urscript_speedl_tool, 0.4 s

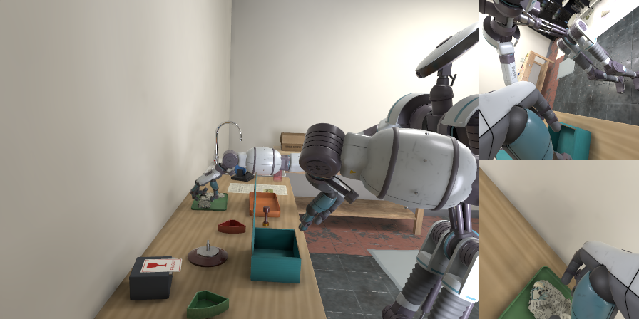R -167 559 1689, -8 99 14, -98 -5 -18, 35, tips 23 20 140, 23 97 141, 9 54 93. L 190 317 811, -33 88 34, -71 1 -70, 24, tips 21 -27 153, 22 -89 155, 9 -54 93. Base. Camera 598, 1 20 98, 100 -3 0

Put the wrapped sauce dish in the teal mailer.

speedl(in_tool([0.002, -0.005, 0.059, 0.10, 0.03, 0.04]), a=5) # right
rq_move(179) # right
set_thumb([0.000, 0.000, 0.000]) # right
set_index([0.000, 0.000, 0.000]) # right
set_middle([0.000, 0.000, 0.000]) # right
speedl(in_tool([0.001, 0.000, 0.000, 0.00, 0.00, 0.00]), a=5) # left
rq_move(203) # left
set_thumb([0.000, 0.000, 0.000]) # left
set_index([0.000, 0.000, 0.000]) # left
set_middle([0.000, 0.000, 0.000]) # left
set_base([0.000, 0.000, 0.000])
